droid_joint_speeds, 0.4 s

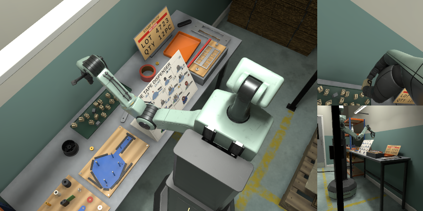R joints -98 54 90 -20 -109 20, 37 704 1180, 1 2 -100, 42 91 3, 7, tips 20 38 148, 21 74 150, 8 54 76, -13 51 68. Torso joints 650. Base. Camera -426 -34 2296, 40 29 -87, 55 -84 -2

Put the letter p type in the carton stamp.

[0.51, -0.02, 0.05, 0.39, 0.08, -0.39, 1.00, 0.000, 0.000, 0.000, 0.000, 0.000, 0.000, 0.000, 0.000, 0.000, 0.000, 0.000, 0.000, 0.000, 0.000, 0.000, 0.000]
